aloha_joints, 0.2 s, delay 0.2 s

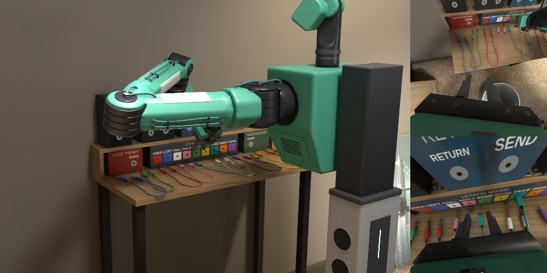R joints 72 14 -85 84 35 -76 74, 729 18 80, 64 0 -77, 1 -100 1, 37. L joints 89 84 -68 140 89 -81 37, 435 322 285, 43 -16 -89, -35 -94 0, 34. Torso joints 664. Base. Camera -1108 1249 632, 80 -55 -22, -56 -83 1
[1.549, 1.462, -1.185, 2.436, 1.557, -1.422, 0.638, 0.31, 1.262, 0.236, -1.484, 1.461, 0.604, -1.326, 1.296, 0.33, 0.664, 0.000, 0.000, 0.000]

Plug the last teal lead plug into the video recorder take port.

[1.549, 1.462, -1.185, 2.435, 1.557, -1.422, 0.638, 0.31, 1.247, 0.234, -1.489, 1.450, 0.591, -1.313, 1.298, 0.33, 0.664, 0.000, 0.000, 0.000]
